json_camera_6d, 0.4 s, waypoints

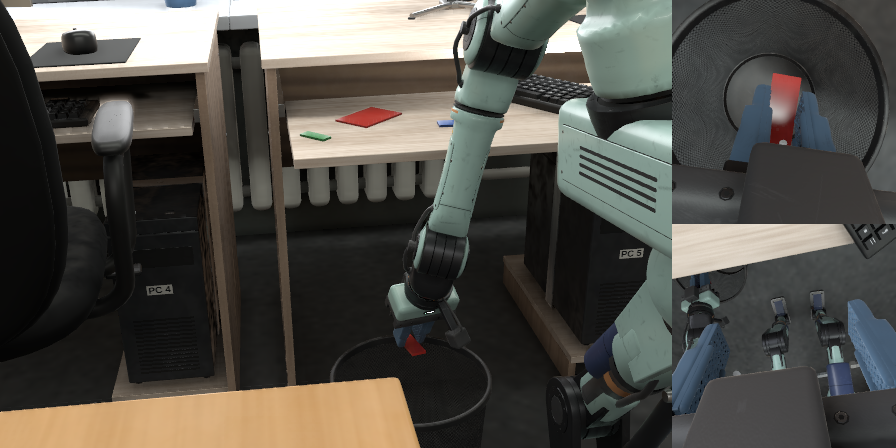R 361 -337 1177, 3 92 40, 99 -7 8, 94. L 116 174 1284, -12 60 79, 95 -16 27, 21. Camera 1041, -3 -92 -40
{"right": {"position": [0.361, -0.337, 1.177], "rotation": [-0.101, -0.395, 0.913, 0.994, -0.072, 0.079], "gripper": 0.094}, "left": {"position": [0.116, 0.174, 1.284], "rotation": [-0.283, -0.782, 0.555, 0.951, -0.156, 0.266], "gripper": 0.021}}

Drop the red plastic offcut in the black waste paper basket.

{"right": {"position": [0.361, -0.338, 1.177], "rotation": [-0.101, -0.396, 0.913, 0.994, -0.071, 0.079], "gripper": 0.094}, "left": {"position": [0.115, 0.173, 1.284], "rotation": [-0.283, -0.781, 0.556, 0.951, -0.155, 0.267], "gripper": 0.043}}
